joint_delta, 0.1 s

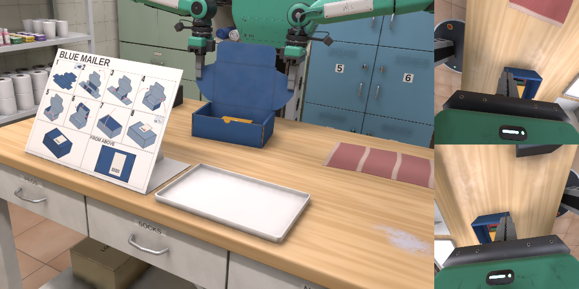R joints 93 43 -102 128 -97 81 173, 445 -150 167, 5 -1 -100, -100 -3 -5, 2. L joints 98 45 -108 130 84 -77 -3, 433 160 167, 5 0 -100, 100 3 5, 2. Torso joints 663. Base. Camera 1656 405 468, -86 -34 -39, -38 92 4

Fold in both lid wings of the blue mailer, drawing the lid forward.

R499500498497498497478498 L501498496497497502480498 T502 B500500500
